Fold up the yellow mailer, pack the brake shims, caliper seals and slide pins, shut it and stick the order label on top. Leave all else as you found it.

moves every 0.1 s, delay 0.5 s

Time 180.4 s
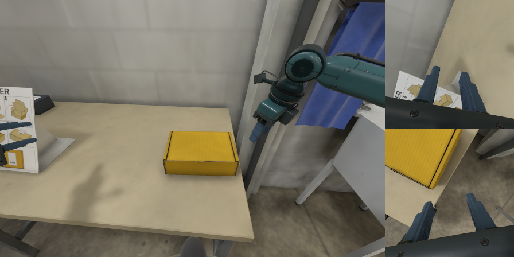C538 R551578339489598515579500561052e615537285 L392566330499545589514588455032e368545210 E500537

hold
B500502500
B500504499
B500505499
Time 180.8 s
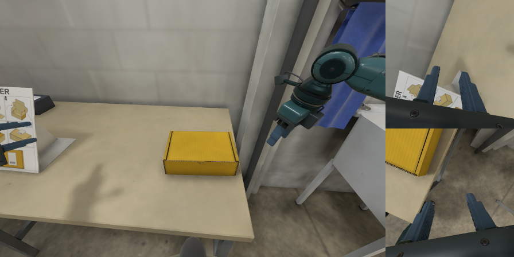C538 R559577335491599514583500556052e620538278 L392566330499545589514588455032e368545210 E500537

B500507499
B500509499
B499511498
B499512498
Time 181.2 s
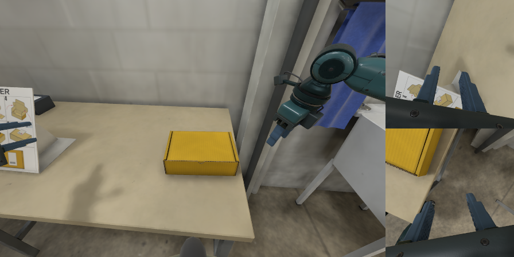C538 R559577335491599514583500556052e620538278 L392566330499545589514588455032e368545210 E500537

L500500500 B499514498
B500515497
B500517497
B500519497
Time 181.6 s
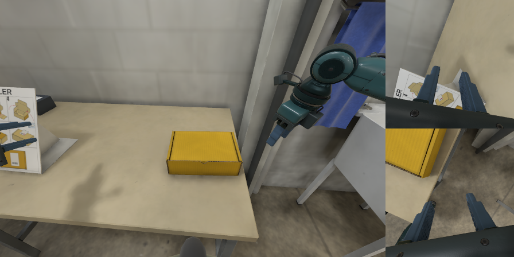C538 R559577335491599514583500556052e620538278 L392566330499545589514588455032e369545210 E500537

B499520497
B499522496
B499523496
B499525496
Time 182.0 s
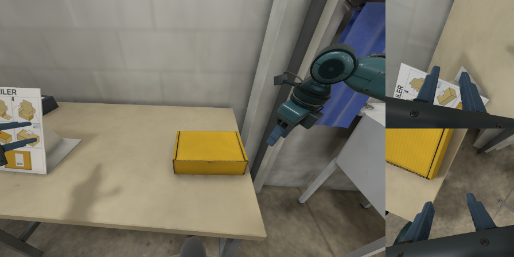C538 R559577335491599514583500556052e621538278 L392566330499545589514588455032e369545210 E500537

B499526496
B499527496
B499528495
B500530495
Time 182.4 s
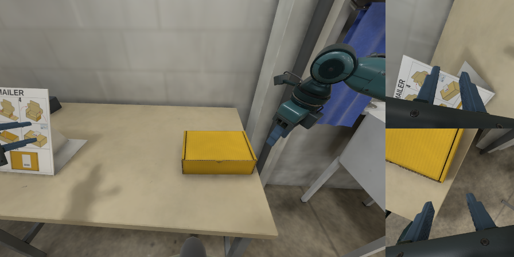C538 R559577335491599514583500556052e621538279 L392566330499545589514588455032e369545210 E500537

B500531495
B499532495
B499533494
B499535494
